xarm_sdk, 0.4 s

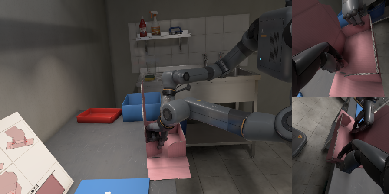R 507 -137 54, 1 -24 -97, 22 95 -23, 0, tips 16 33 122, 24 52 121, 6 45 64, -14 43 57. L 554 70 43, 8 -11 -99, -65 74 -14, 0, tips 16 -43 122, 24 -56 125, 6 -45 63, -14 -43 57. Base. Camera 475 931 469, 13 -96 -25, -99 -11 -7
right.set_servo_cartesian([507.3, -137.2, 54.0, -166.4, 3.6, 167.9])
right.set_gripper_position(0)
right.move_thumb(16.2, 32.8, 122.3)
right.move_index(24.0, 51.6, 120.8)
right.move_middle(5.6, 45.0, 63.7)
right.move_ring(-13.5, 42.6, 56.8)
left.set_servo_cartesian([553.6, 70.3, 43.1, -172.1, -0.6, -138.7])
left.set_gripper_position(0)
left.move_thumb(16.4, -43.2, 122.2)
left.move_index(24.2, -55.6, 125.2)
left.move_middle(5.6, -45.1, 62.9)
left.move_ring(-13.6, -43.1, 56.5)
base.move(0.0, 0.0, 0.0)

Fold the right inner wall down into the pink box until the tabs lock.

right.set_servo_cartesian([507.1, -141.0, 39.8, -181.9, -0.6, 166.1])
right.move_thumb(19.2, 47.8, 118.3)
right.move_index(24.0, 44.8, 118.3)
right.move_middle(5.6, 44.8, 64.3)
right.move_ring(-13.4, 42.2, 57.4)
left.set_servo_cartesian([552.9, 68.0, 41.5, -172.1, -0.9, -139.0])
left.move_thumb(19.4, -58.2, 116.1)
left.move_index(23.3, -37.8, 117.3)
left.move_middle(5.6, -45.0, 63.0)
left.move_ring(-13.5, -43.2, 56.5)
